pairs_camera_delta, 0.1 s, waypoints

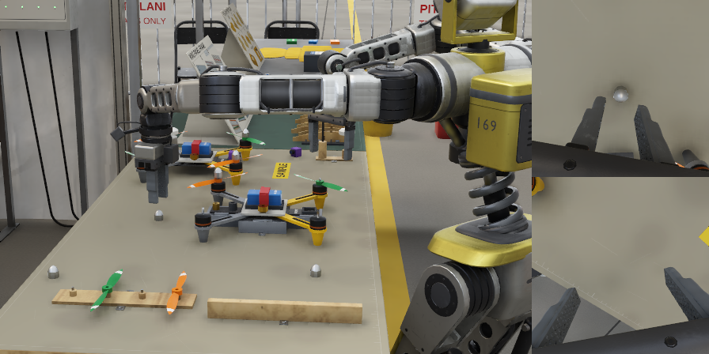R 155 -63 2076, -1 96 29, -71 -21 67, 96. L -231 38 1864, 0 96 28, 35 -26 90, 34. Base. Camera 619, 0 -96 -28

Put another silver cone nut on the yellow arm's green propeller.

R: position x=+0 y=+0 z=+0 rotation rx=+0.0 ry=-0.6 rz=-0.3 | L: position x=+0 y=-1 z=+0 rotation rx=+0.3 ry=-0.1 rz=+0.9 | base forward=+0 left=+0 turn_left=+0.0
